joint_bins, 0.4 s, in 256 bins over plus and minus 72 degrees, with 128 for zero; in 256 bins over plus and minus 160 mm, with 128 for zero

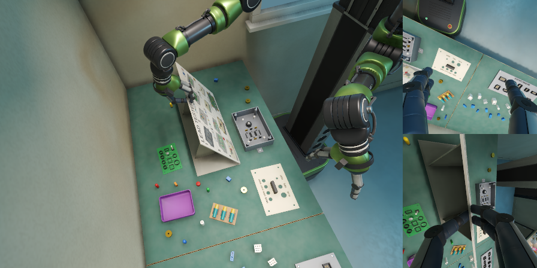R joints -18 39 51 -4 -81 -154, 608 -27 257, -50 6 -86, -86 11 50, 0, tips 0 -7 144, 12 8 146, -12 8 146. L joints 28 -12 120 -38 -94 -114, 331 433 268, 0 0 -100, -20 98 0, 126, tips 0 75 145, 12 -74 147, -12 -74 147. Torso joints 833. Base. Camera 717 541 926, -12 -51 -85, -92 38 -9

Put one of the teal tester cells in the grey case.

134 122 139 129 124 122 0 128 128 128 128 128 128 128 128 128 128 128 128 128 128 128 255 128 128 128 128 128 128 128 128 128 128 128 128 128
